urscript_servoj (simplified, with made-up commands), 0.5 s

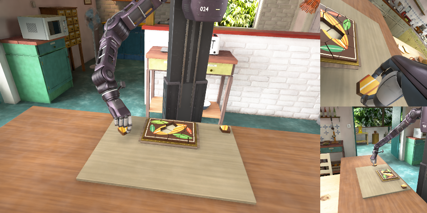R joints -1 53 -18 68 98 -39 -68, 381 -401 67, 0 0 -100, 83 55 -1, 25, tips 13 14 104, 13 64 105, 5 38 54, -8 35 48, -18 34 44. Torso joints 926. Base. Camera 1005 -397 497, -86 18 -48, 19 98 4
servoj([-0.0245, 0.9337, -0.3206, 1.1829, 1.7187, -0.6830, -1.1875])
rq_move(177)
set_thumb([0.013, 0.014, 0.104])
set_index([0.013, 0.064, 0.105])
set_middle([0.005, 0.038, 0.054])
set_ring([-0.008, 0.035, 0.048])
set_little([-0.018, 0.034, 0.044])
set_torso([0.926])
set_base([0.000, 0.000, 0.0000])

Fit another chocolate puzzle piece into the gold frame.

servoj([0.3302, 0.8181, -0.5110, 0.9100, 1.6821, -1.2874, -1.9577])
rq_move(224)
set_thumb([0.013, 0.022, 0.104])
set_index([0.013, 0.057, 0.104])
set_ring([-0.008, 0.034, 0.049])
set_little([-0.018, 0.034, 0.045])
set_base([0.000, 0.000, 0.0003])
